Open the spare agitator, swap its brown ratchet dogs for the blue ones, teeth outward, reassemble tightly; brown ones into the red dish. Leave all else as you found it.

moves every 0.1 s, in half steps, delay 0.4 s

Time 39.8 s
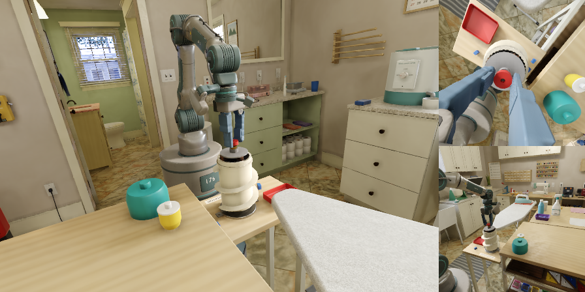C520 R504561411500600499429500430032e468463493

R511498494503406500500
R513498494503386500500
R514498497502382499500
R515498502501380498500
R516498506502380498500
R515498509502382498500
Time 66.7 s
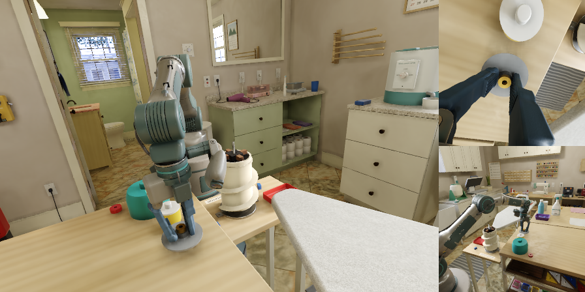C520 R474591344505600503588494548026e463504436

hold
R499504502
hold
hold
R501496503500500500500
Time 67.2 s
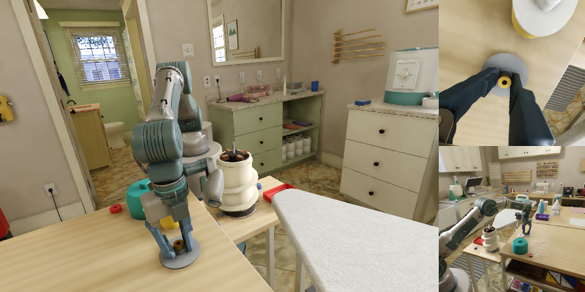C520 R474596344505600503588494548026e463506434

hold
hold
hold
R498498504500500500513
hold
hold
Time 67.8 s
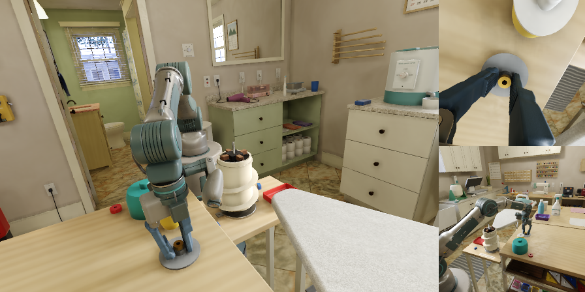C520 R474596344505600503588494548026e463507434

R501496503
hold
R503494503
R504492506499500502500
R504484506
R503476503
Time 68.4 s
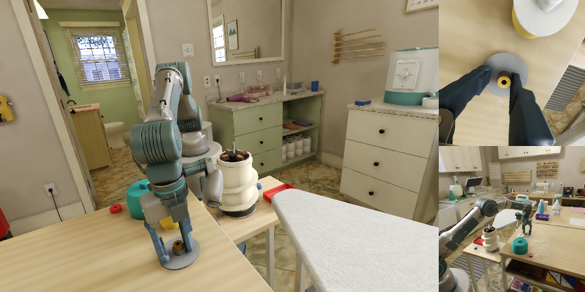C520 R474596344505600503588494548039e463507434

R501468503
R500462504498500499482
R505456518498510499500
R513456539501524498500
R524454560502540494500
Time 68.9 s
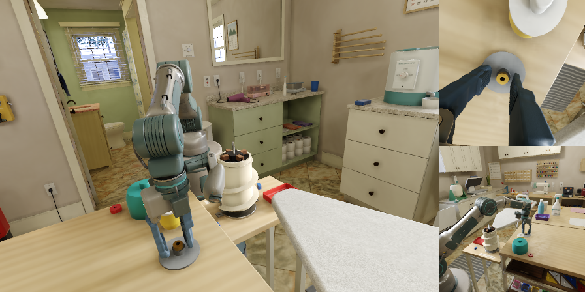C520 R475592344505600503588495548039e463505435

R532454577503552492500
R538456591502560492500
R541458601501568492500
R542458605500572490500
R543458608498574490500
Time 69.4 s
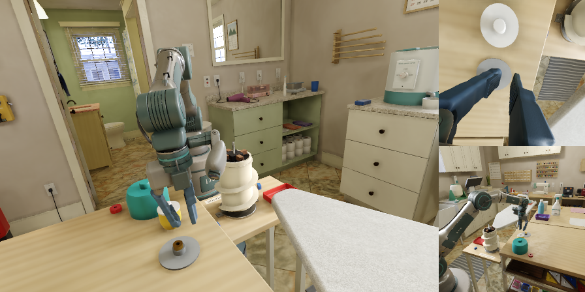C520 R480580355509600502597491522021e464491446

R541464606497576491500
R541468605497574490500
R538472597497568492500
R533476588495562493500
R528482573495552494500
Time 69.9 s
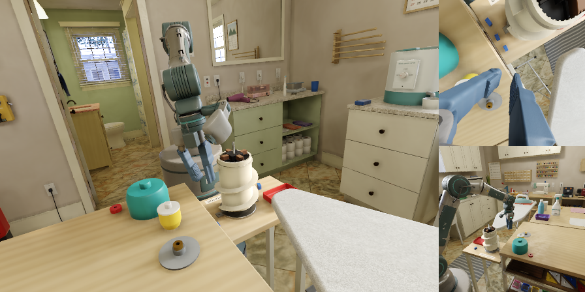C520 R491570383516598491589482457021e464469475

R522488558496542495500
R514494535499526497500
R506496514
hold
hold
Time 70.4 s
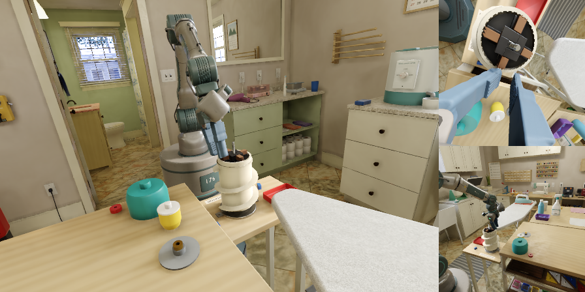C520 R499565404514597478554474420021e463461499

hold
R497506505500504500500
R496514507500508500500
R498520508500508500500
R499522506
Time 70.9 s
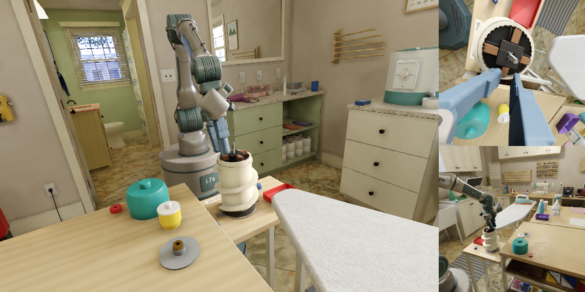C520 R500565406513597478550474417021e463460501

R499516506
R499506504500500500486
R499500504
hold
hold
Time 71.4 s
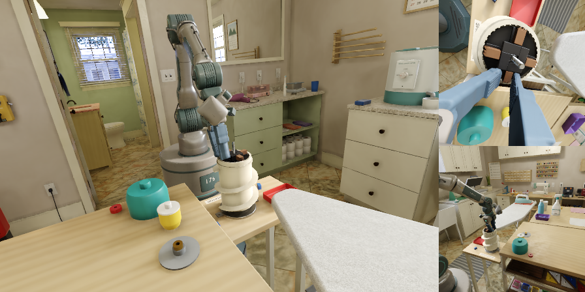C520 R499570407512597477546474415021e464461499

hold
hold
hold
hold
R499486504
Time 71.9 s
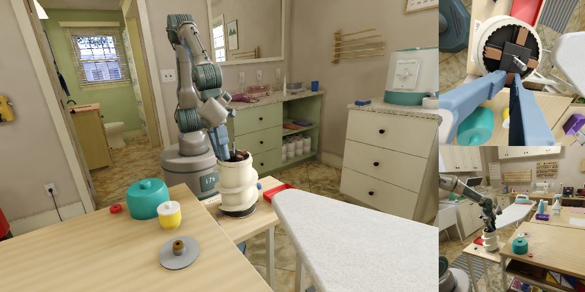C520 R499571407512597478546474415012e464461499

R499472504
R500454502
R502444500
R512440500500490500500
R524444501498480500500
R542460505498468500500
R557476511499460498500
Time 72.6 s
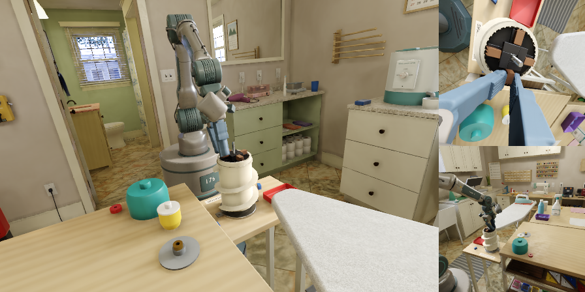C520 R499564407512597477546474415012e462460503

R568500516499454497500
R575520523499450497500
R577542529499444497500
R580560535501440496500
R579576539499440494500
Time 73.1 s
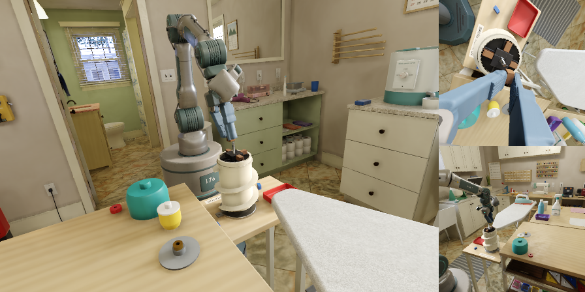C520 R510554408518596480566473430012e464460503

R579588541500438494500
R576596542499438496500
R573600542500440496500
R568598541500442496500
R562598538501446496500
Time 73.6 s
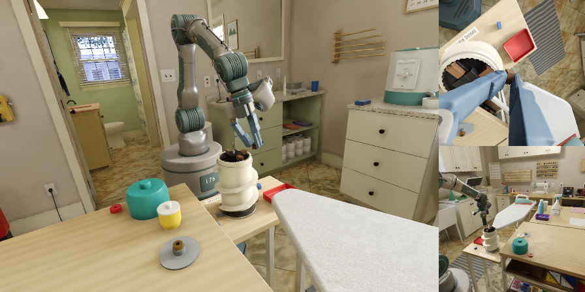C520 R531569416527596492592472474012e472463493

R555592534501452496500
R547584530501458496500
R536570526502466498500
R526554520500474498500
R513528511500486498500
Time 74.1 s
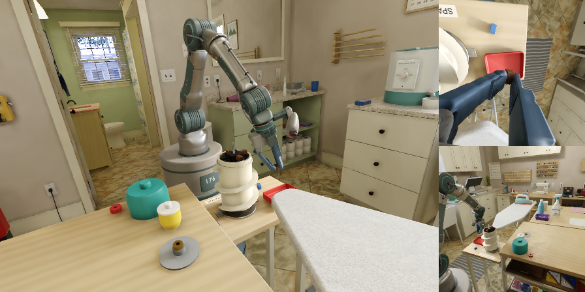C520 R550596427530595508592469524012e488473478

hold
hold
hold
hold
R500498500
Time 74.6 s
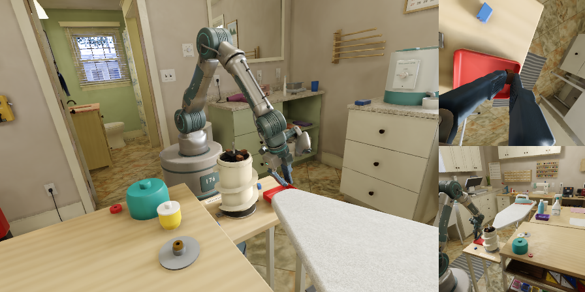C520 R557610431528595516583468545012e496480472

hold
hold
hold
R498508500
R496520500
R498532500500498500500
